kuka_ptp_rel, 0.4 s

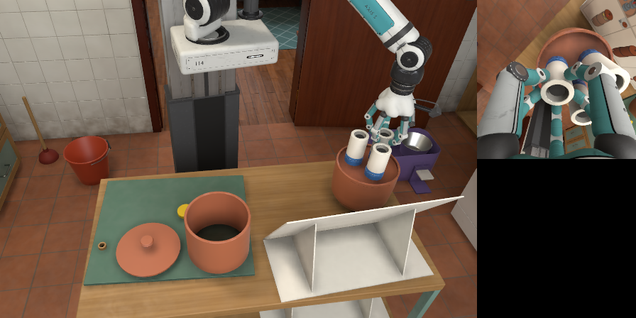R joints -40 45 80 0 55 144, 541 408 227, -1 0 -100, -24 -97 1, 47, tips 0 -29 146, 30 -9 146, 18 27 146, -19 26 147, -29 -9 147. Torso joints 855. Base. Camera 1265 -246 922, -71 21 -67, 28 96 1

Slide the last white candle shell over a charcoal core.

PTP_REL {A1 -0.01, A2 -0.09, A3 0.12, A4 0.00, A5 -0.06, A6 0.01}
GRIP(57.8)
SET_thumb({thumb_x 0.0, thumb_y -8.7, thumb_z 0.5})
SET_index({index_x 8.0, index_y -2.8, index_z 0.3})
SET_middle({middle_x 4.9, middle_y 6.5, middle_z 0.7})
SET_ring({ring_x -4.4, ring_y 6.7, ring_z 0.3})
SET_little({little_x -8.7, little_y -3.0, little_z 0.0})
